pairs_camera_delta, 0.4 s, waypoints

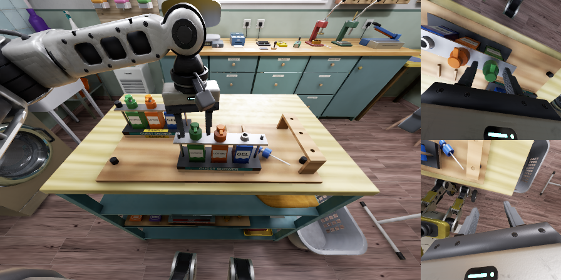R 373 -37 248, 0 69 72, 90 -32 31, 56. L -40 -24 366, 0 70 71, -99 10 -10, 56. Base. Head 5 46. Camera 396, 0 -70 -72

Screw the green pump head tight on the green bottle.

R: position x=+0 y=+0 z=+0 | L: position x=+0 y=+0 z=+0 rotation rx=+0.1 ry=+0.1 rz=+0.1 grip=-28 | base forward=+0 left=+0 turn_left=+0.0
